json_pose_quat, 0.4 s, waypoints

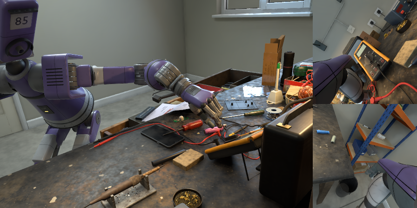R 521 16 104, 0 0 -100, 100 0 0, 96, tips 15 -12 123, 21 106 124, 4 106 125, -13 107 122. L 316 753 62, 8 53 -85, -75 -52 -40, 12, tips 16 -28 124, 15 -66 125, 6 -43 74, -10 -40 66. Camera 1017 722 421, -91 -19 -37, -16 98 -9
{"right": {"position": [0.521, 0.016, 0.104], "rotation": [0.001, 0.707, 0.707, 0.000], "gripper": 0.096, "thumb": [0.015, -0.012, 0.123], "index": [0.021, 0.106, 0.124], "middle": [0.004, 0.106, 0.125], "ring": [-0.013, 0.107, 0.122]}, "left": {"position": [0.316, 0.753, 0.062], "rotation": [0.267, -0.869, 0.409, 0.080], "gripper": 0.012, "thumb": [0.016, -0.028, 0.124], "index": [0.015, -0.066, 0.125], "middle": [0.006, -0.043, 0.074], "ring": [-0.010, -0.040, 0.066]}}

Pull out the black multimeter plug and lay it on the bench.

{"right": {"position": [0.521, 0.016, 0.105]}, "left": {"position": [0.342, 0.750, 0.072], "rotation": [0.301, -0.749, 0.586, 0.071], "thumb": [0.015, -0.028, 0.124]}}
